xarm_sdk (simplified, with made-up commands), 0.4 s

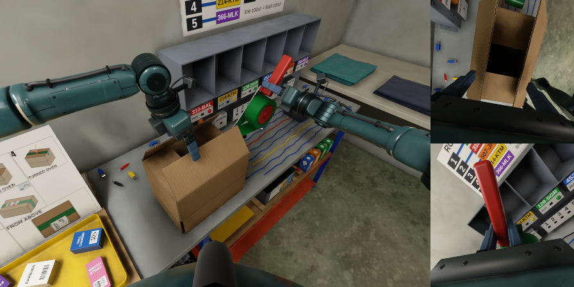R 744 -175 308, 76 64 0, 53 -63 -57, 22. L 514 86 269, 13 -16 -98, -77 -64 0, 110. Base. Head 0 44. Camera 112 0 656, 72 0 -70, 0 -100 0
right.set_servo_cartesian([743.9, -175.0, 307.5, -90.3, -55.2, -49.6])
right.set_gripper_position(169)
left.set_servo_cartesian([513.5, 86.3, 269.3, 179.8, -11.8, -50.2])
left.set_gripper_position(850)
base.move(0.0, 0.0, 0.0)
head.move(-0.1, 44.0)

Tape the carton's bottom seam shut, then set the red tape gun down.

right.set_servo_cartesian([745.1, -169.8, 266.0, -90.3, -50.5, -49.1])
right.set_gripper_position(3)
left.set_servo_cartesian([512.7, 85.0, 225.4, 179.9, -12.0, -50.0])
base.move(0.2, -0.2, 0.0)
